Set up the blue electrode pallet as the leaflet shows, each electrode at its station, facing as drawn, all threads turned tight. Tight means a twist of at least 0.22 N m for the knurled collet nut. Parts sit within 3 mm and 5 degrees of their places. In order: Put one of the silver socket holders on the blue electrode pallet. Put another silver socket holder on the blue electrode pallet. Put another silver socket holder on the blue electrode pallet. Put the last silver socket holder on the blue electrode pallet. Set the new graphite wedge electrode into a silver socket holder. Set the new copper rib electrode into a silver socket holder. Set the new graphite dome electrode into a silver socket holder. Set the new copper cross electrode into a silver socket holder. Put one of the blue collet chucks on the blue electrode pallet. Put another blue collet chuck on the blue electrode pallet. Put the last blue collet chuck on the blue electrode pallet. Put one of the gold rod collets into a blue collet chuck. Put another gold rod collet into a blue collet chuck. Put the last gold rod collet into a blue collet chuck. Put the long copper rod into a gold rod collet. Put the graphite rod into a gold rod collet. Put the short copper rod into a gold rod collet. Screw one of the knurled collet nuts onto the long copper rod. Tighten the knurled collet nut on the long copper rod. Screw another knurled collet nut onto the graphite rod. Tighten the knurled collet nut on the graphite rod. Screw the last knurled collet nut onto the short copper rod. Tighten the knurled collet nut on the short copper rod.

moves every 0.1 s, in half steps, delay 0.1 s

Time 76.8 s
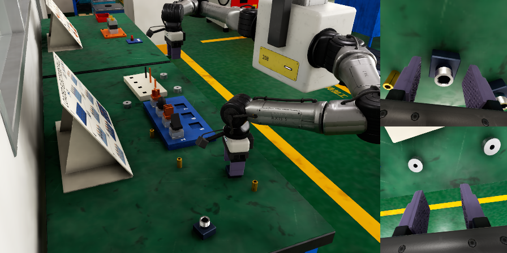C531 R482627607499600500464499593046e509589684 L531656447500600500487500599060e603592411

L500512500498500500460
L500504500500500500460
L500500500500500500460
L500500500500500500460
L500500500500500500460
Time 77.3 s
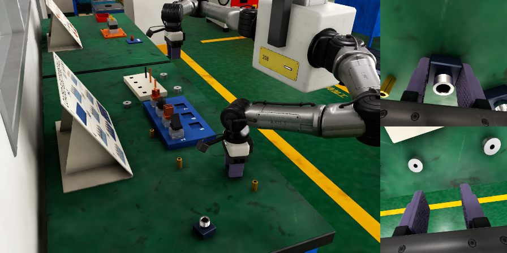C531 R482627607500600500464500593046e509589684 L531658447500600500487500599040e602594411

L500498500
L500486500
L500472502
L496460509
L487452523500498500500e480476502
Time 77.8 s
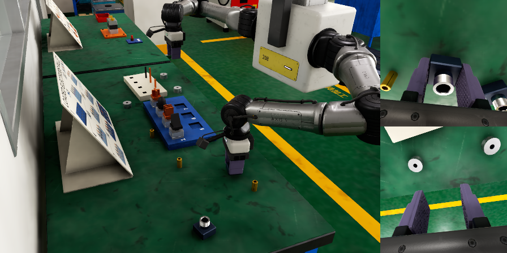C531 R482627607500600500464500593046e509589684 L531655448500600500487500599040e603593411

L470458562500494500500e447476511
L455472596500490500500e411486523
L447482616500488500500e395494533
L447484622500488500500e385494545
L448486620500488500500e385494556
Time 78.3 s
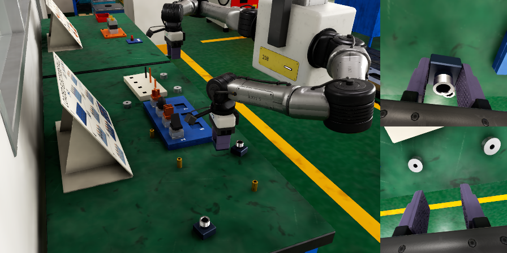C531 R482627607500600500464500593046e509589684 L521647469500600500479500598040e586589415

L446486618500486500500e390496561
L446490618502486500500e394498570
L447494616502488502500e403496574
L458504599500490502500
L469512574500492502500
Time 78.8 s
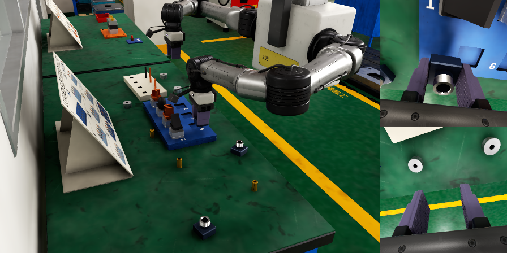C531 R482627607500600500464500593046e509589684 L507645500500600500468500595040e557588433

L482520539
L494524511
L500514498
hold
hold
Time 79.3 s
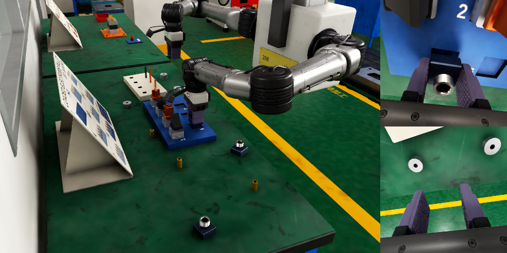C531 R482627607500600500464500593046e509590684 L504649508500600500465500594040e549591440

hold
Re502490502 L500508498
L500516498500498500500
R500500500 L500518500
L500516500
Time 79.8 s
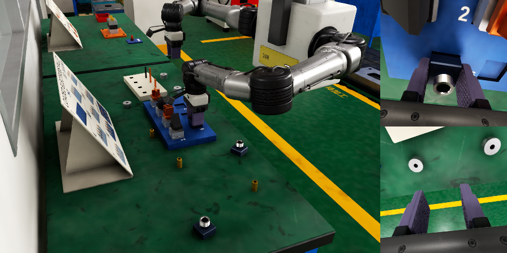C531 R482627607500600500464500593046e509588684 L504652507500600500464500593040e549592440

L500514500
L500512500
L500506500
hold
hold
L500498500
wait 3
L500500500500500500512
hold
hold
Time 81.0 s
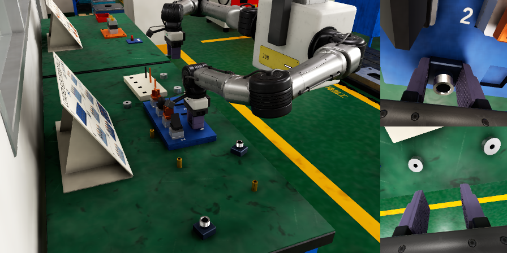C531 R482627607500600500464500593046e509588684 L504654507500600500464500593040e549594440

hold
hold
hold
L500496500
L500486500
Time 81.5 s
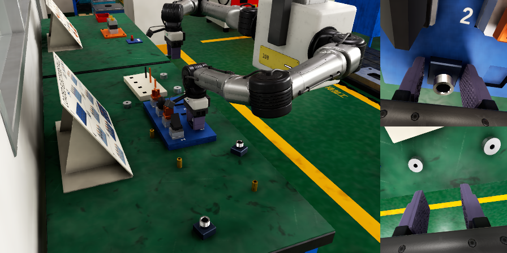C531 R482627607500600500464500593046e509588684 L504654507500600500464500593052e549594440

L498474500500500500508
L500458498
L512450487500494500500
L541450461500482500500
L568460434500472500500
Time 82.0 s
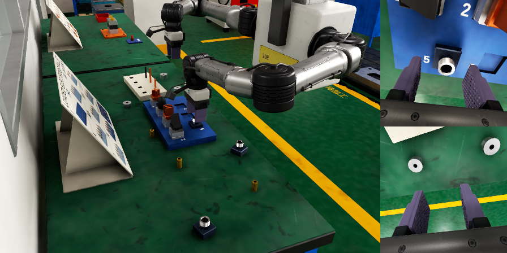C531 R482627607500600500464500593046e509588684 L506645506499600500461500592060e550589439

L586474416500466498500e594478422
L593490410500466498500e606486424
L596502412500466498500e614498430
L589512417500466498500e614504441
L573524431500472498500
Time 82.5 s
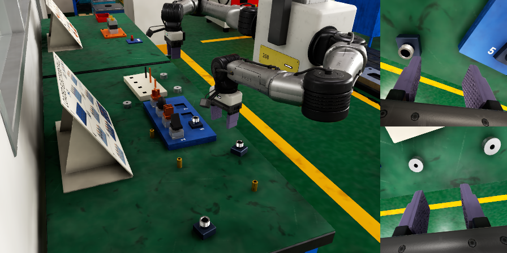C531 R482627607500600500464500593046e509588684 L529640484500600500436500577060e575585421

L553530450500478500500
L529530473500486500500
L510524492
L500514500
hold
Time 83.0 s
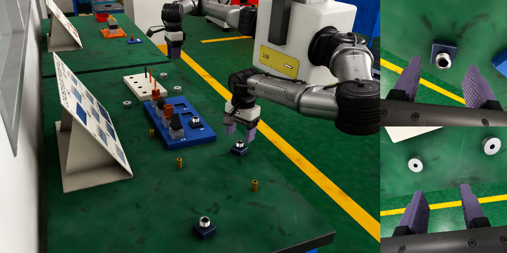C531 R482627607500600500464500593046e509588684 L539647475500600500426500567060e592589414

hold
hold
L500510500
L500524500
L502540502
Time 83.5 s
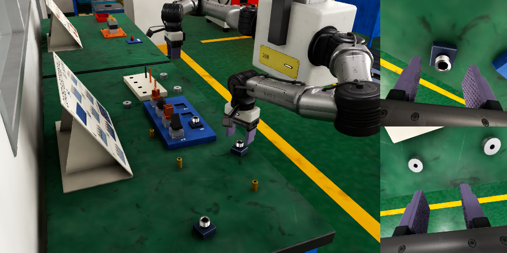C531 R482627607500600500464500593046e509588684 L538649475500600500426500567060e591590414

L504548501500498500500
L502540500
L500526500500500500460
L500512500500500500460
L500504500500500500460
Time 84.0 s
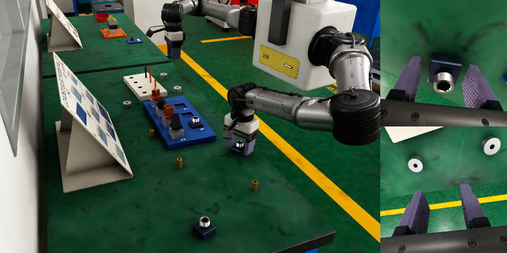C531 R482627607500600500464500593046e509588684 L539658475500600500425500566060e591595414

hold
hold
L500498500500500500460
L500498500500500500460
L500500500500500500490
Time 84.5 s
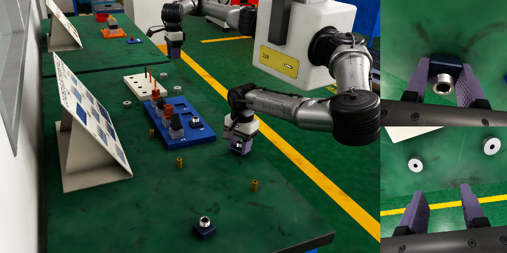C531 R482627607500600500464500593046e509588684 L539658475500600500425500566040e591596414

L500498500500500500490
L500488500500500500490
L500476500
L498460500500502500500
L493450506500504500500e490466502
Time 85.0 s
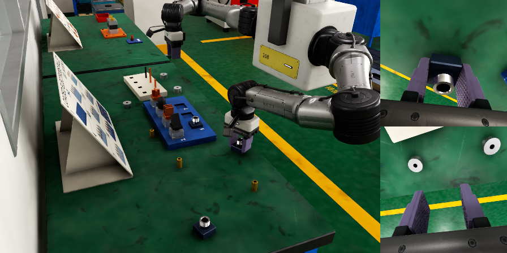C531 R482627607500600500464500593046e509588684 L539655475500600500425500566040e591595414

L470448533500510500500
L448454562500518500500
L430464585500522500500
L426474592500522500500
L426484594500522500500
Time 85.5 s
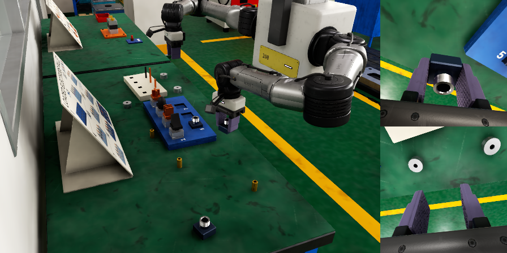C531 R482627607500600500464500593046e509588684 L527644489500600500435500576040e576588420

L426486594500524500500e399490573
L424490594502524502500e407494580
L424492592502524502500e414496586
L425500590500524502500e424502584
Re500502500 L432506584500522500500e432508584
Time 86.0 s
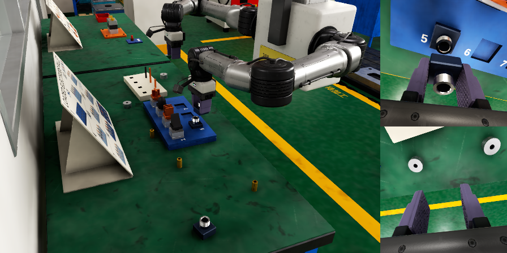C531 R482627607500600500464500593046e509588684 L507641514501600500453500588040e549586440

L447520567500518500500e451516568
L466536542500512502500e471522545
L483534518500506502500
L495528503
L500514498
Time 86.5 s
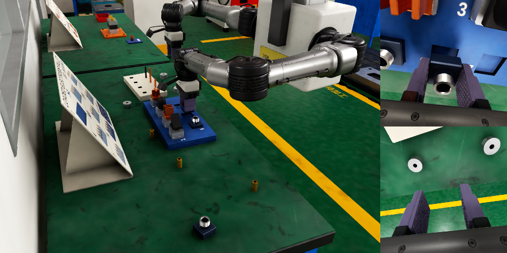C531 R482627607500600500464500593046e509589684 L497648526500600500464500593040e538590456

hold
L500498498
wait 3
L500506498500502500500
L500514498
L500518500
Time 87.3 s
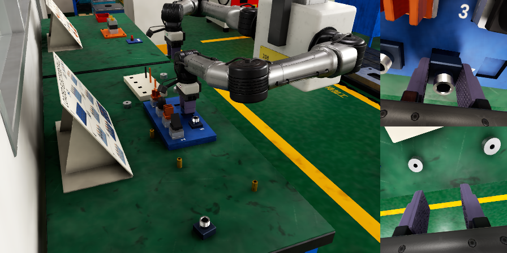C531 R482627607500600500464500593046e509589684 L497650526500600500464500593040e538592456

L498516500
L498514500
L500514500
hold
hold
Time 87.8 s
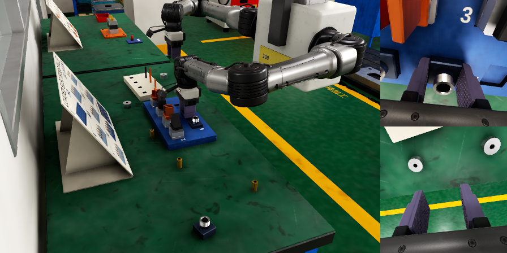C531 R482627607500600500464500593046e509589684 L497654526500600500465500594040e538595456

hold
L500498500
hold
hold
hold
L500500500500500500512
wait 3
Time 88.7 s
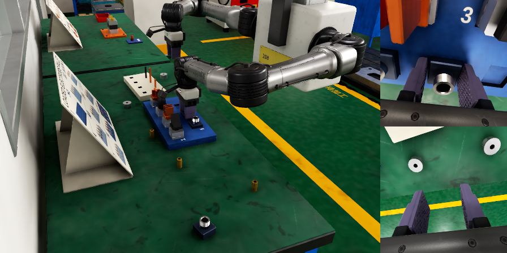C531 R482627607500600500464500593046e509589684 L497654526500600500465500594049e538595456

hold
L500492500
L500482500
L500468498
L499456496500500500508
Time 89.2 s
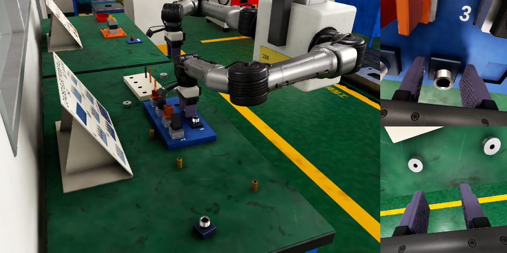C531 R482627607500600500464500593046e509589684 L497652526500600500465500594052e538594456

L504450472500498500500
L509450439500496500500
L514462405500494500500
L518480386500494500500e563482421
L519494379500494498500
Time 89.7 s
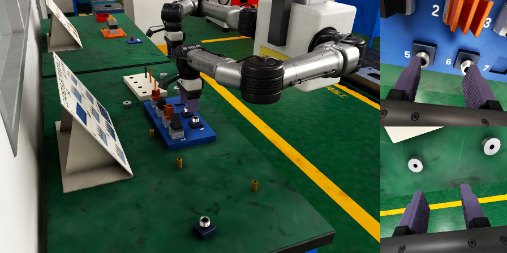C531 R482627607500600500464500593046e509589684 L499640511500600500462500592060e544587446

L519498377500494498500
L519500377500492500500
L519500377500492500500
L519500377500494500500e576498447
L518500375498494500500e576496453
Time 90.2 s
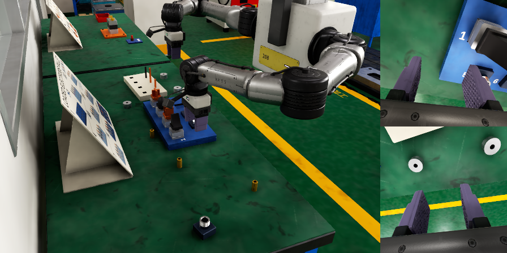C531 R482627607500600500464500593046e509588684 L505640478500600501456500590060e564587427

L517500378498492500500e573496460
L517500378500492500500e567498467
L514498376500492500500
L512498375500494500500
L508500376500494500500
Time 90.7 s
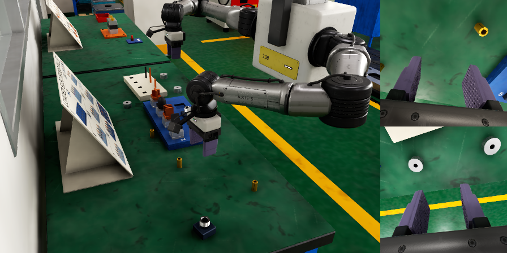C531 R482627607500600500464500593046e509589684 L509640445500600500450500587060e584586416

L504500376498492500500
L500500375498492500500e519498494
L496500376498492500500e508496498
L492502377498494500500e492502502
L491508381500494498500e477506507
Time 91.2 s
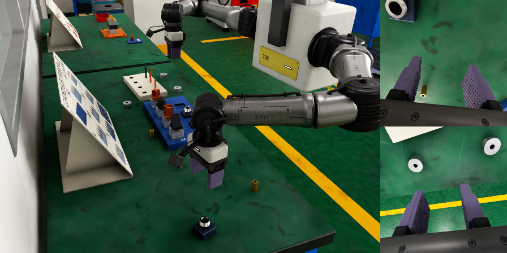C531 R482627607500600500464500593046e509589684 L509640412500600500445500583060e591587414

L491518402500494500500
L492530424498496500500
L495532456
L497528484498498500500
L498520498
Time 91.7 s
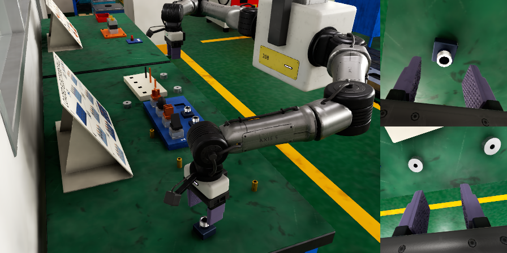C531 R482627607500600500464500593046e509588684 L508646391500600500442500581060e586590416

hold
hold
hold
hold
L498512500
L498524502
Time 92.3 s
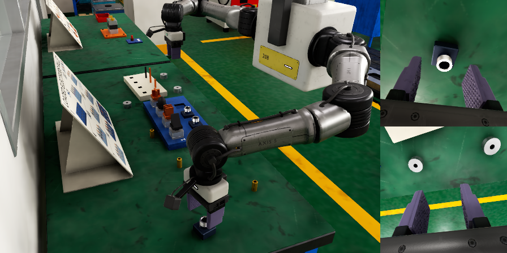C531 R482627607500600500464500593046e509588684 L508647391500600500441500581060e585592416

L501540504500502500500
L501548504
L500540502
L500526502500500500460
L500512500500500500460
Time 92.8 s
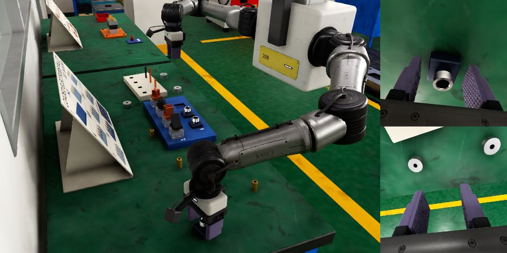C531 R482627607500600500464500593046e509588684 L508657392500600500442500581060e585596416

L500504500500500500460
hold
L500498500500500500460
L502500500500500500460
L500500500500500500490
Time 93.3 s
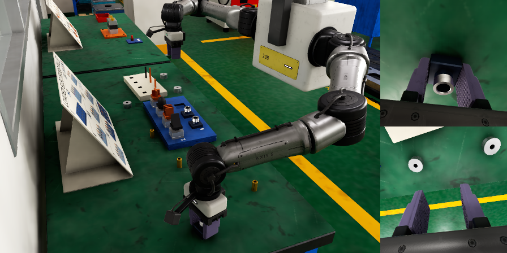C531 R482627607500600500464500593046e509588684 L508658392500600500442500581040e584597416

L500500500500500500490
L500498500500500500490
L500488500
L500472500
L498454502
L501442514500502500500e511470494
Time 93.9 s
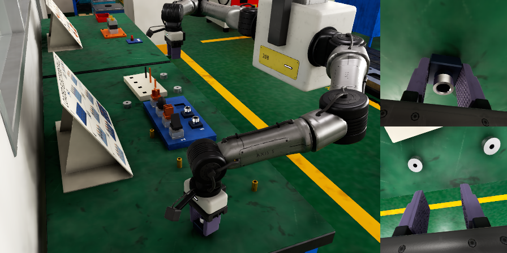C531 R482627607500600500464500593046e509588684 L508655392500600500442500581040e585596416

L503444553500504500500e525464491
L508454594500504500500
L512472620500506500500
L513484628502506500500
L511488628502506500500
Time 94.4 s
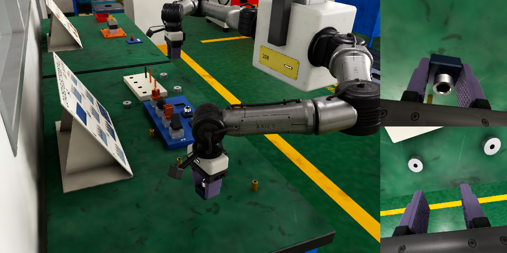C531 R482627607500600500464500593046e509589684 L510644413500600499445501584040e591589414

L511488628502506500500e494490501
Re500500500 L509490629502506500500e481488506
L508490631502506500500e468492511
L506492632502506500500e458496515
L500490631500506500500e443490522
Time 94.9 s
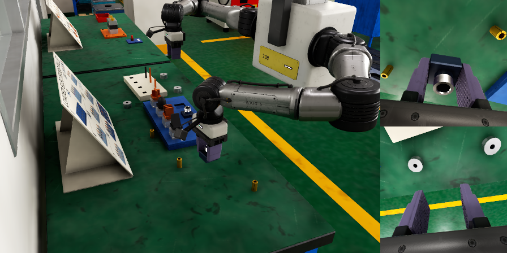C531 R482627607500600500464500593046e509589684 L513641447500600500450500586040e588587415

L493494630500506500500
L489494631502506500500
L485494630502506500500
L479494629500506500500e411496554
L473494629500506500500e408492565
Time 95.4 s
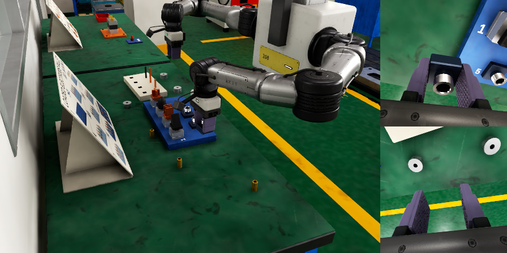C531 R482627607500600500464500593046e509589684 L510640482500600500455500589040e571586423

L468496626502506500500e408498575
L463498625502506500500e411500583
L461498623500506500500e415502590
Re500500500 L459498621500506500500e423502597
L456500620500506502500e428502603
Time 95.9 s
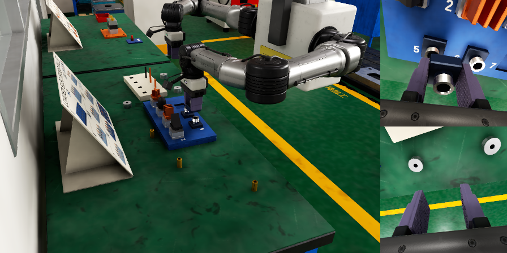C531 R482627607500600500464500593046e509588684 L501639515501600500459501591040e546586444

L456506618500506502500e437508606
L459510613500506502500e448510601
L468528589e462522582
L478542560502504500500e476526560
L489540527
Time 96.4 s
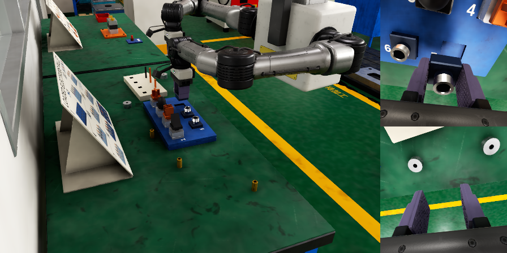C531 R482627607500600500464500593046e509588684 L491644543500600500464500593040e531589470

L497530505
L499514496
hold
hold
L498508498
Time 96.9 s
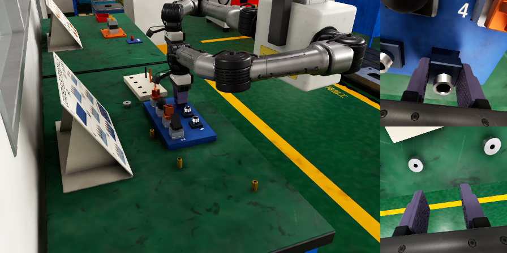C531 R482627607500600500464500593046e509588684 L490649545500600500465500593040e530592474

L498516498
L498518498
L498516500
L500514500
L500512500
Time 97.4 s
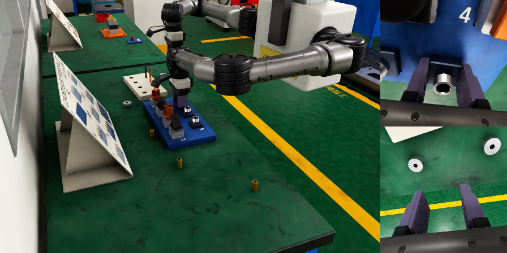C531 R482627607500600500464500593046e509588684 L490653545500600500464500593040e529595474

L500508500
hold
hold
L500498500
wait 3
L500500500500500500512
hold
hold
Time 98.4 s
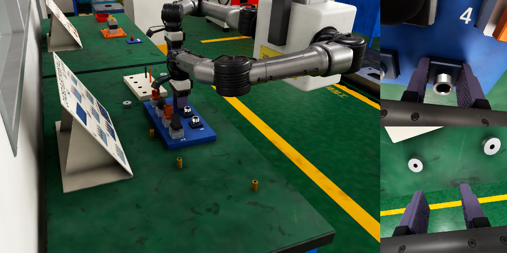C531 R482627607500600500464500593046e509588684 L490654545500600500464500593040e530596474

hold
hold
hold
L500496500
L500488500
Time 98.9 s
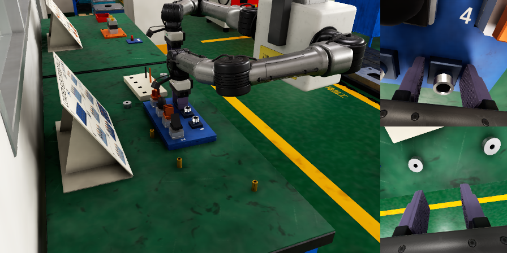C531 R482627607500600500464500593046e509588684 L490654545500600500465500593052e530596474

L500474498500500500483
L500460498
L501448485
L506444454
L510448416
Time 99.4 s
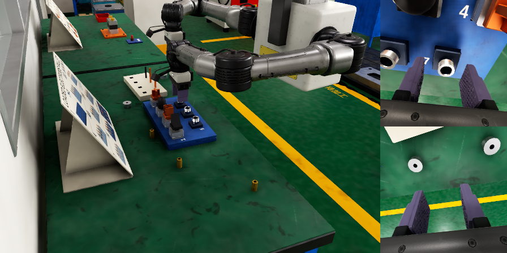C531 R482627607500600500464500593046e509588684 L490645543500600500465500594049e530591473

L515462388e544470409
Re500500500 L517476378
L518482375
L516484374
L516488374
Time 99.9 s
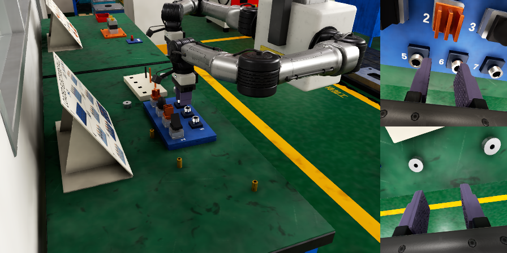C531 R482627607500600500464500593046e509588684 L494636513500600501465499594035e542584450

L513486372498500500500
L509486373
L504488374
L495490374
L486500378e548500465
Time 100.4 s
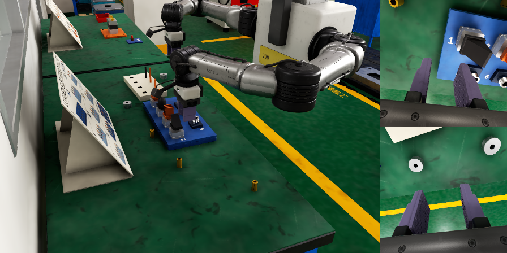C531 R482627607500600500464500593046e509588684 L497633479500600500465500594035e560584430

L474522387e530504479
L470544410e510522492
L480564445e500536498
L489566478e500530500
L497552495
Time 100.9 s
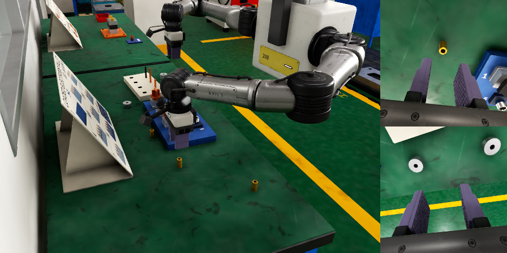C531 R482627607500600500464500593046e509588684 L492642455500600500465500594035e567588425

L498530500
L498512500
hold
hold
L500508502
L500518502
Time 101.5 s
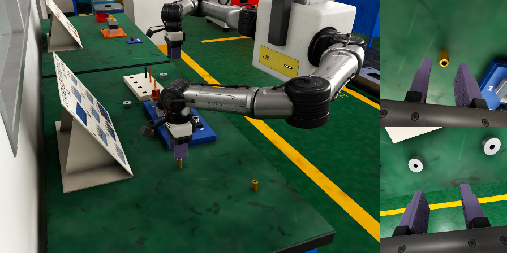C531 R482627607500600500464500593046e509588684 L491648455500600500465500594035e567592425

L502528502
L503532503
L502528502
L500518502500500500465
L500508500
